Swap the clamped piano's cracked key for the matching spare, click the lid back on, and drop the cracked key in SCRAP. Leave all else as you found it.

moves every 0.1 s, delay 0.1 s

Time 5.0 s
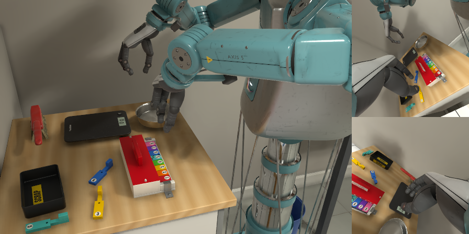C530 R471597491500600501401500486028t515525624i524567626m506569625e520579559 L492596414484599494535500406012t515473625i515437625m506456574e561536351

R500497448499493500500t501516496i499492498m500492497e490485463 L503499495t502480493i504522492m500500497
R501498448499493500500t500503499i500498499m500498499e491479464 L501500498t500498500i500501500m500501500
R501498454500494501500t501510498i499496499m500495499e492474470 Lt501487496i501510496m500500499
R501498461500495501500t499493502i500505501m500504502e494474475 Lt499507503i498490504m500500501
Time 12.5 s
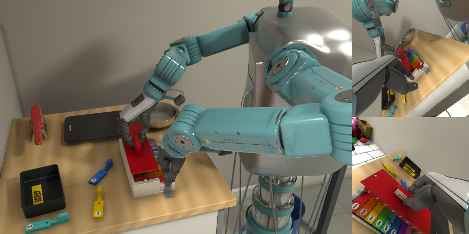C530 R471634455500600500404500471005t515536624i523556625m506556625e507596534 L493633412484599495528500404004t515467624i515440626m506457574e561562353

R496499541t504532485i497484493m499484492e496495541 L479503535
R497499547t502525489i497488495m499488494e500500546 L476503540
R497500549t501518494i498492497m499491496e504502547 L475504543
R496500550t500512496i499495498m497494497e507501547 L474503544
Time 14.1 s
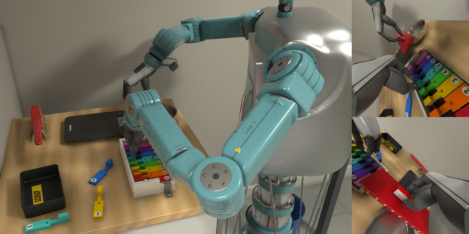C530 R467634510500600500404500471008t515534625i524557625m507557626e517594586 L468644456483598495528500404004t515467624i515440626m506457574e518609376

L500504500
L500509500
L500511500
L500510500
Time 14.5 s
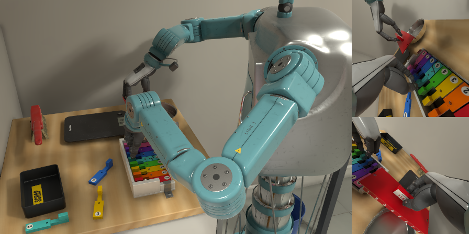C530 R467634510500600500404500471008t515534625i524557625m507557626e517594585 L468646456483598495528500404004t515467624i515440626m506457574e519609376

L500508500
L501507500
hold
Lt500501500
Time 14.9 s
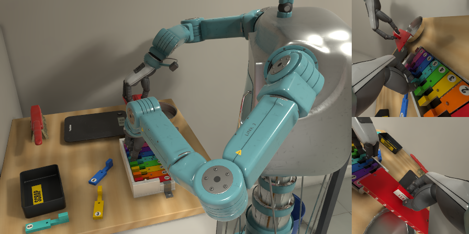C530 R467634510500600500404500471008t515534625i524557625m507557626e517594585 L468649456483598495528500404003t515466624i516441626m506457574e520611376

L500502500i500498500
hold
Lt500499500i500501500
Lt501496499i501505499m500500498
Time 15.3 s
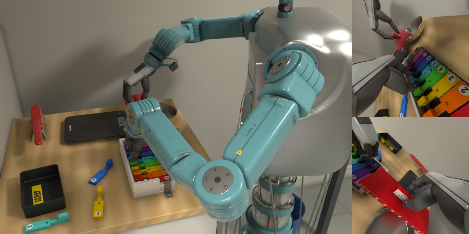C530 R467634510500600500404500471008t515534625i524557625m507557626e517594585 L468649456483598495528500404002t515466624i516441625m506457574e520611376

L500500500m500500497
L500494500t500496499m500500497
Rt501507498m499496498 L500487500m500500497
L500479500m500500497
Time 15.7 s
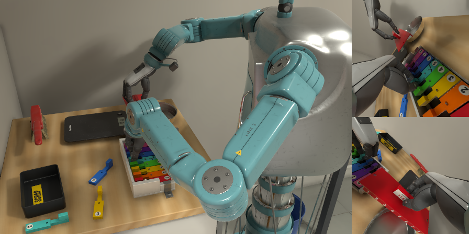C530 R467634510500600500404500471008t515534625i524557625m507557626e517594585 L468649456483598495528500404001t516465624i516442625m506456572e520611376

L500476500m500500497
L500479500
L500486500t501496499i500504499m500500497
L500493500
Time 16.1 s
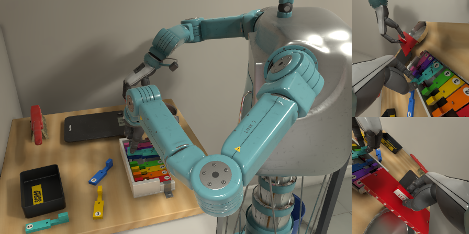C530 R467634510500600500404500471008t516534625i524557625m506557626e517594585 L468640456483598495528500404001t515465624i516442625m506456568e518608376

hold
hold
hold
L500489500501499500500
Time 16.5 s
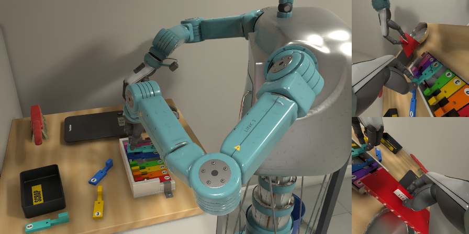C530 R467634510500600500404500471008t516534625i524557625m506557626e517594585 L468638456483598495528500404001t515465624i516443625m506456566e517607376

L497479500501497500500e494489500
L487477498501489499500
L475482496501480499500
L468491496501474499500
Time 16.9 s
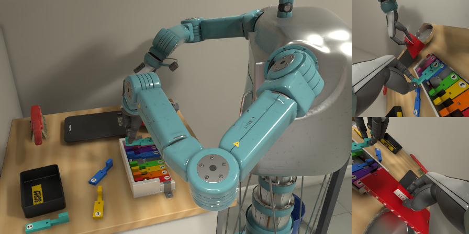C530 R468634510500600500404500471008t516534625i524557625m506557626e517594585 L466631456484599495535501406001t515465624i516443625m506456566e515604376

L465498496501472499500
L464501495502471499500
L464501495502470500500
L464501495501470500500
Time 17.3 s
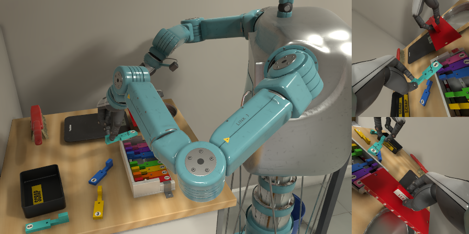C530 R467634510500600500404500471008t516534625i524557625m506557626e517594585 L451629454489599492569502427001t515465624i516443625m506456566e510604382

L465502495501471500500
L466505495501472500500
L468510496501474499500
L478516497501482500500
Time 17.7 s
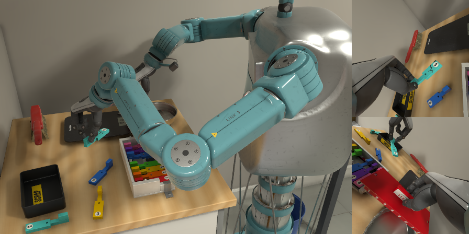C530 R467634510500600500404500471008t516534625i524557625m506557626e517594585 L437630451494599490593502463001t515465624i516443625m506456566e503605392

L490522498500491500500
L497524499
L499522500500499501500
L500522501
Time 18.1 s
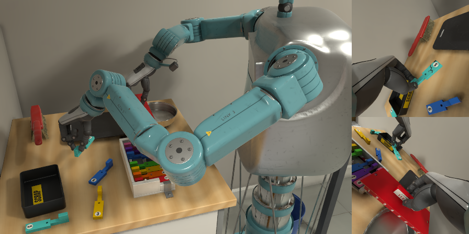C530 R467634510500600500404500471008t516534625i524557625m506557626e517594585 L431638450497599490598501480001t515465624i516443625m506456566e502608397

L501521500
L501521500
L500520500
L500518500
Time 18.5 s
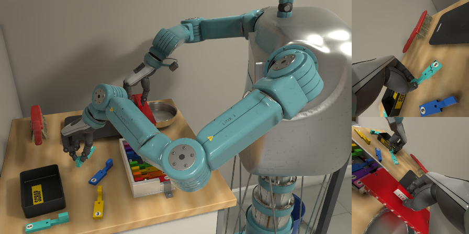C530 R467634510500600500404500471008t516534625i524557625m506557626e517594585 L431647451496599490598502480001t515465624i516443625m506456566e504612397

L500514500
L500508500
hold
hold
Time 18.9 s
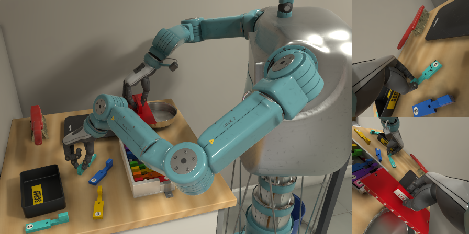C530 R467634510500600500404500471008t516534625i524557625m506557626e517594585 L431653451496599490598502480001t515465624i516443625m506456566e506615397

Lt500497499
Lt500499500i500501500
Lt500501500i500499500
L500500500t500501500i500499500
Lt500502500i500498500
Lt500503500i499497500
Lt500506500i499493500m500500501
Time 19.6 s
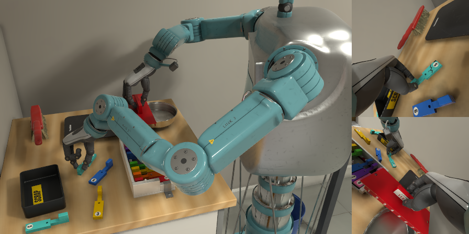C530 R467634510500600500404500471008t516534625i524557625m506557626e517594585 L431653451496599490598502480003t515467624i516441625m506456566e506615397

Li499493500m500501503
Lt500504500i500494500m500502504
Lm500502504
Lm500501503
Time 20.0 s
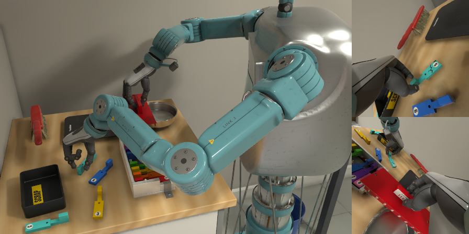C530 R467634510500600500404500471008t516534625i524557625m506557626e517594585 L431653451496599490598502480012t515472624i515434625m507458570e506615397

Lt500501500m500500502
L500498500m500499502
L500491500
L500482499500499500500e495490497
L500477494501492500500m500499501
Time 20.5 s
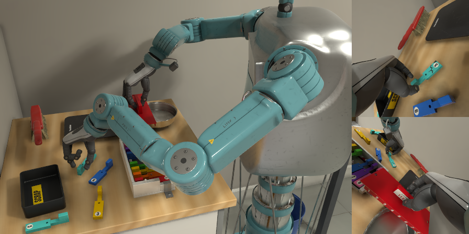C530 R467634510500600500404500471008t516534625i524557625m506557626e517594585 L431652451496599490598502480013t515473624i515433625m507458573e505614397

L500478488501485501500m500499501
L500486482502478502500
L500495479502474502500
L500500477502472502500
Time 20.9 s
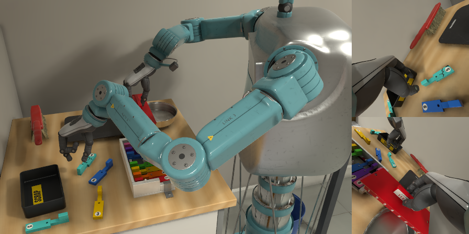C530 R467634510500600500404500471008t516534625i524557625m506557626e517594585 L431643446496600491600504500014t515473624i515433625m507457574e504612396

L500500477502471502500
L500500478502471502500
L500500478502471502500
L500500477502472502500
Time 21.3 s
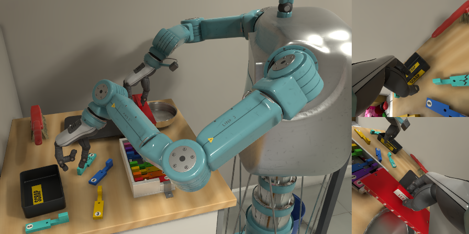C530 R467634510500600500404500471008t516534625i524557625m506557626e517594585 L431643436497600493591506541014t515473624i515433625m507457574e504613398

L500500478502472502500e496499507
L500500477502471502500e495498508
L500500478502471502500e495498509
L500500478501472502500
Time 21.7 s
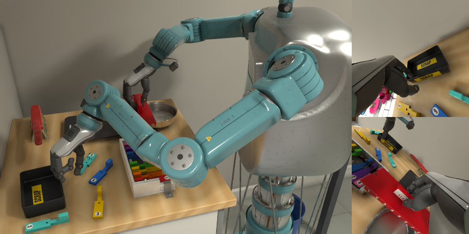C530 R467634510500600500404500471008t516534625i524557625m506557626e517594585 L431643427496600495566506575014t515473624i515433625m507457574e503614401

L501500477501472502500
L501501479502473502500e492486501
L500500479502473502500e488470492
L500499477502472502500e487465491
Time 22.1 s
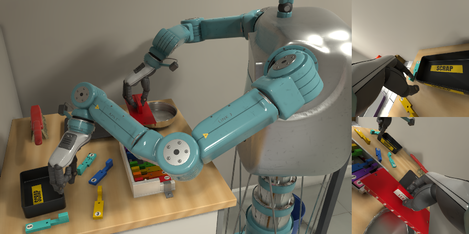C530 R467634510500600500404500471008t516534625i524557625m506557626e517594585 L431644418495600497530505595014t515473624i515433625m507457574e501611404

L500499477502471502500e489470497
Rt499507498i499497499m500497499 L500500478503472502500e491477501
L500501479503474502500e493483505
L501506484501481502500e496493506
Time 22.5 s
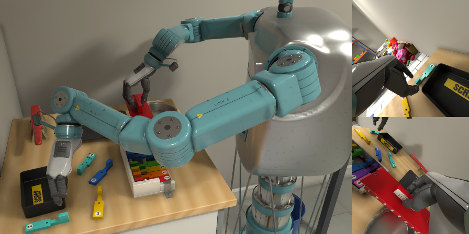C530 R467634510500600500404500471008t516534625i524557625m506557626e517594585 L430643408493600497488502599014t515473624i515433625m507457574e496598402

L501512492500489501500
L500511497500495500500
hold
hold
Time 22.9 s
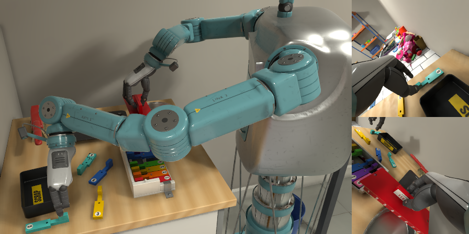C530 R467634510500600500404500471008t515534625i524557625m506557626e517594585 L431647403492600497468501595014t515473624i515433625m507457574e495597405

hold
hold
L501505501t500499500i499502500
L502510501501500501500t500496500i500505500
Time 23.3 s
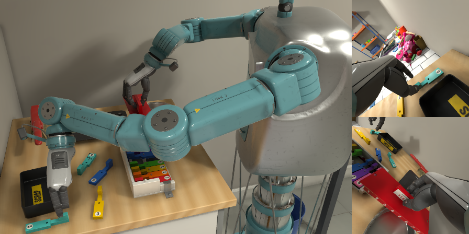C530 R467634510500600500404500471008t515534625i524557625m506557626e517594585 L431647403492600497469501595014t515473624i515433625m507457574e495597405

L501512501t500499500i500502500
L500511500t501495499i501505498m500500498
L500509500t500498501i500501500m500500501
L500508500t500498500i500504500m499500500
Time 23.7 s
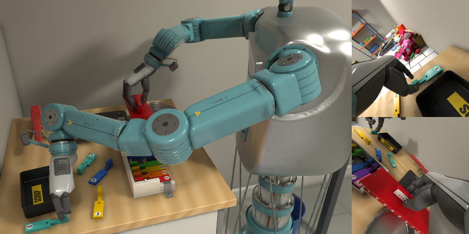C530 R467634510500600500404500471008t515534625i524557625m506557626e517594585 L431652404491600498468500595008t515470624i516438625m507457573e495600405

Lt500498500i500504500m500500498
Lt500499500i500501500m500500501
L500500500t500501500i500498500
hold
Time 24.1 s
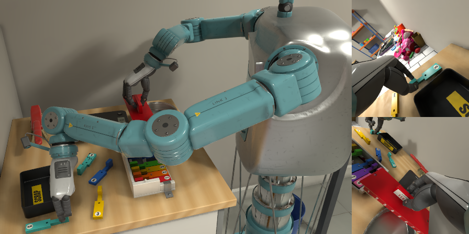C530 R467634510500600500404500471008t515534625i524557625m506557626e517594585 L431654404491600498469499595005t515468624i516440625m506457572e495600405

hold
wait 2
Lt500496500i500504500
hold
Lt500496500i500504500
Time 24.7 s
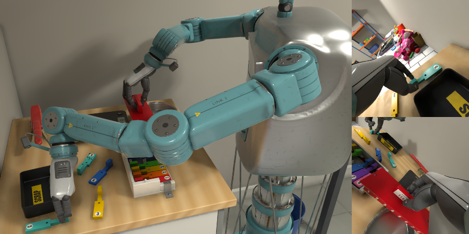C530 R467634510500600500404500471008t515534625i524557625m506557626e517594585 L431654404491600498469500595005t515468624i516439625m507457575e495600405

Lt500496500i501504500
Lt500496500i501504500
Lt500499499i500502499m500500499
Lt500496498i500504498m500500497
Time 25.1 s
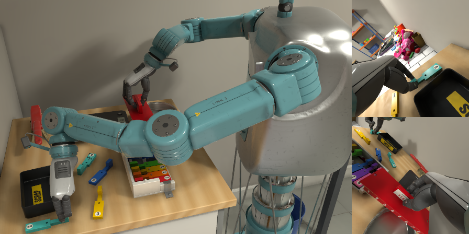C530 R467634510500600500404500471008t515534625i524557625m506557626e517594585 L431654404491600498469500595001t515465625i516442626m507457575e495600405

Rt501507498m500496498
L500496500t501494499i501505499m500500497
L500489500m500500497
L500481500m500500497
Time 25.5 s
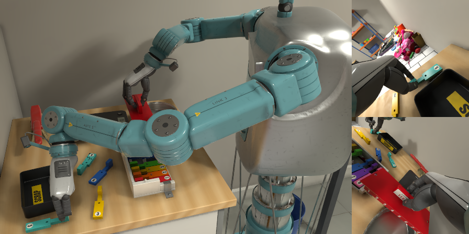C530 R467634510500600500404500471008t515534625i524557625m507557626e517594585 L431652404491600498468500595000t515465624i516442625m507457571e495600405

L500474500t500495499m500500497
L501474500e496482493
L500480500m500500497e496481494
L500489500e497487497
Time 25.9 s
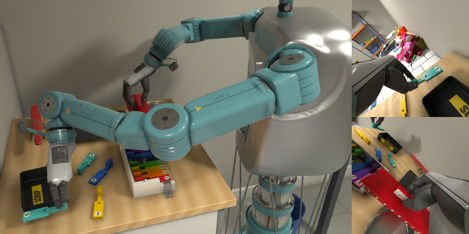C530 R467634510500600500404500471008t516534625i524557625m507557626e517594585 L431642404491600497468500595000t515465624i516442626m507456568e495595403

hold
L500499500
hold
hold
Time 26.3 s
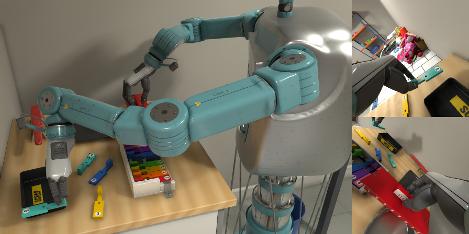C530 R467634510500600500404500471008t516534625i524557625m507557626e517594585 L431641404491600498469500595000t515465624i516442626m507456566e494592402

L501490502500503500500e500491494
L503482504500507500500e502483487
L507485509500516500500e506483479
L510494513500524500500e510485474
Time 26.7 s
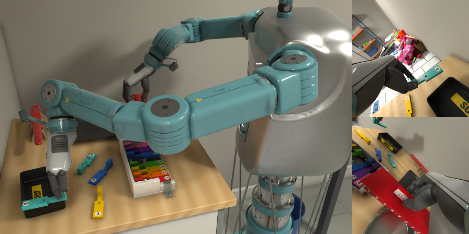C530 R467634510500600500404500471008t516534625i524557625m507557626e517594585 L432636405491600498476500597000t515465624i516442626m507456566e494589399

L512499515500527500500e512487474
L512500516500528500500e512493477
L512500516500529500500e513496478
L512500516501528501500
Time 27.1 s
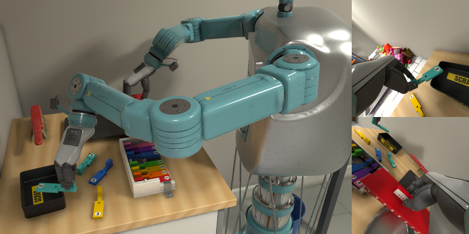C530 R467634510500600500404500471008t516534625i524557625m507557626e517594585 L437635412490600501516500599000t515465624i516442626m507456566e499584389

L511499516501528501500
L511499515500528500500
L511499515500528500500
L511499516501528501500t502495498
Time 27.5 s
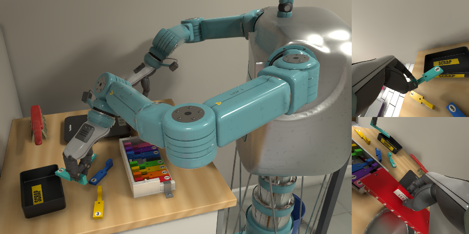C530 R467634510500600500404500471008t516534625i524557625m507557626e517594585 L442635418491599505555500584000t515465624i516442626m507456566e504583380

L511499516501528501500
L511499516500528501500
L511500516500528500500
L511500515500528500500
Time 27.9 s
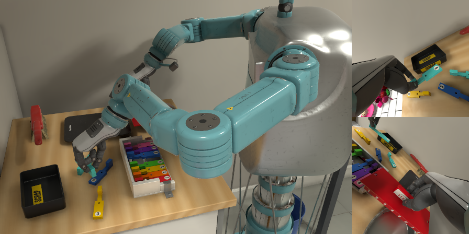C530 R467634510500600500404500471008t516534625i524557625m507557626e517594585 L447635426493599509584501554000t516464624i516442626m507456566e510583374

L511499515501528500500
L511499516501528500500
L511499516501528500500
L510499516501529500500
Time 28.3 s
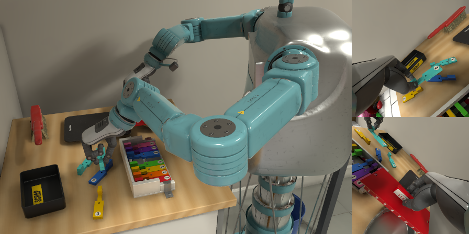C530 R467634510500600500404500471008t516534625i524557625m507557626e517594585 L452635432497599511599501515000t516464624i516442626m507456566e516583369

L510499516502529500500
L511499516502528500500t500496499e507495494
L511500515501528500500
L510499516501528500500
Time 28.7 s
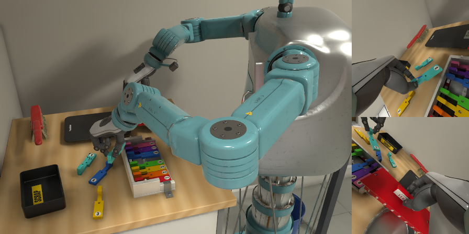C530 R467634510500600500404500471008t516534625i524557625m507557626e517594585 L456634439502599513596501473000t516465624i516442626m507456566e520582366

L510499516501528500500
L511499516501528500500
L511499517500529500500
L510499517500529500500
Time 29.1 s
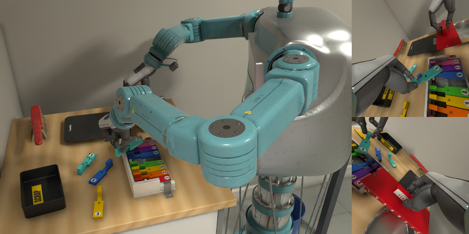C530 R467634510500600500404500471008t516534625i524557625m507557626e517594585 L461634446508599512577502437000t516465624i516443626m507456566e519581366

L510500516501529500500
L511501516501528500500
L510508514501525500500
L508515512501520500500e489506511
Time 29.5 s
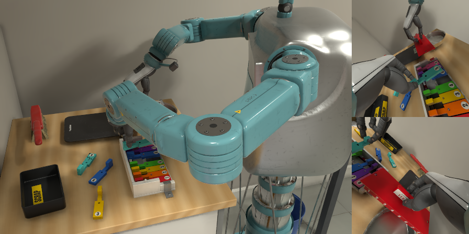C530 R467634510500600500404500471008t516534625i524557625m507557626e517594585 L465634452512599509549502413000t516465624i516443626m507456566e514583370

L505520507500511500500
L502520502500504500500
L501518500500501500500
L500513500
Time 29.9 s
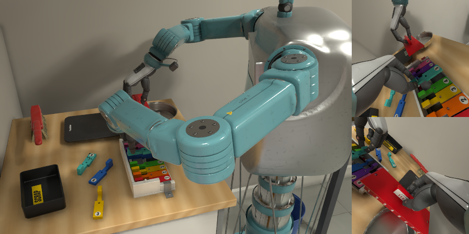C530 R467634510500600500404500471008t516534625i524557625m507557626e517594585 L468642455514599508532503405000t516465624i516443626m507456566e511586373

L500507500
hold
hold
hold
hold
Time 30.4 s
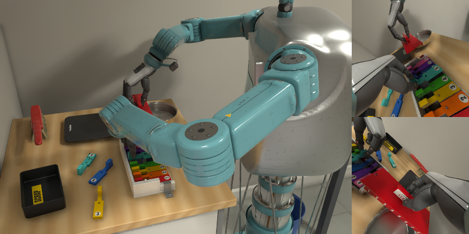C530 R467634510500600500404500471008t516534625i524557625m507557626e517594585 L468645456514599508532503405000t516465624i516443626m507456566e511587374

L500501500500502501500
L500502501500504501500
L500502501500504501500
L499501501
L500501500
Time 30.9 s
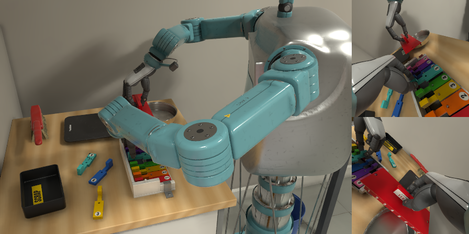C530 R467634510500600500404500471008t516534625i524557625m507557626e517594585 L468645456513599507528503404000t516465624i516443626m507456566e511588374

L500501500
L500502500
L500502500
L500502500
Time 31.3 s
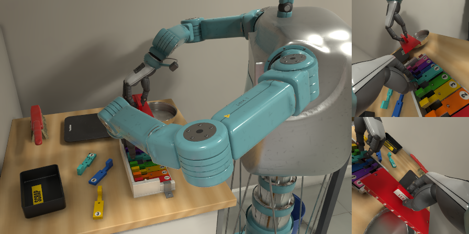C530 R467634510500600500404500471008t516534625i524557625m507557626e517594585 L467646456512599507527503404000t516465624i516443626m507456566e511588374

L500503500
L500504500500501500500
L500505500
L500506500
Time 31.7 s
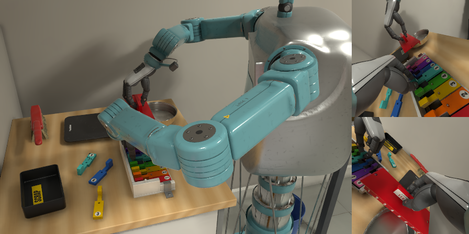C530 R467634510500600500404500471008t516534625i524557625m507557626e517594585 L467647456512599507527503404000t516465624i516443626m507456566e510589375

L500506500
hold
L500501500500500499500
hold
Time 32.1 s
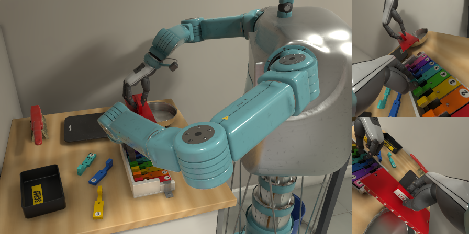C530 R467634510500600500404500471008t516534625i524557625m507557626e517594585 L467649456512599507526503404000t516465624i516443626m507456566e510590375

Rt500508498i499498500m500497499
hold
hold
Lt500498500i500503499
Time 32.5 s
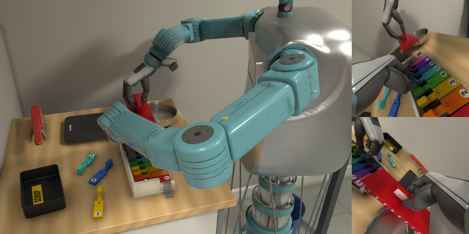C530 R467634510500600500404500471008t516534625i523558626m507557626e517594585 L467649456513599507527503404000t516465624i516443626m507456566e510590375

Lt501500500i500501500
Lt500501500i500499500
Lt500502500i500498500
Lt500502500i500497500
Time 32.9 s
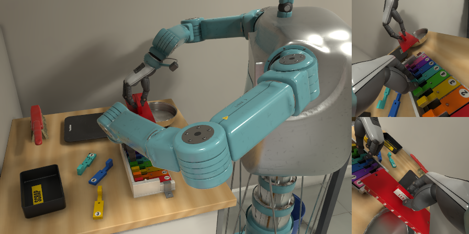C530 R467634510500600500404500471008t516534625i523558626m507557626e517594585 L467649456513599507526503404002t516466624i516442626m507456566e510590375

Lt500503500i500497500
Lt500503500i500496500
Lt500504500
Li499496500
